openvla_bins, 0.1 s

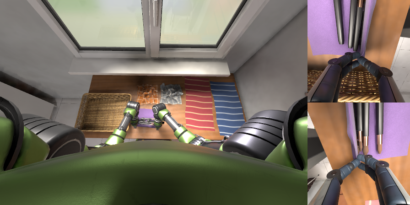R 33 192 970, 0 37 93, 8 -93 36, 0, tips 0 -6 146, 12 5 147, -12 4 147. L -146 176 976, 0 36 93, -8 93 -36, 0, tips 0 7 145, 12 -5 147, -12 -4 146. Base. Head 0 69. Camera 1027, 0 -36 -93

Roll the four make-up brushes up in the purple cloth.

128 127 129 128 129 128 0 128 128 128 128 128 128 128 128 128 128 127 129 128 128 128 1 128 128 128 128 128 128 128 128 128 128 128 128 128 128
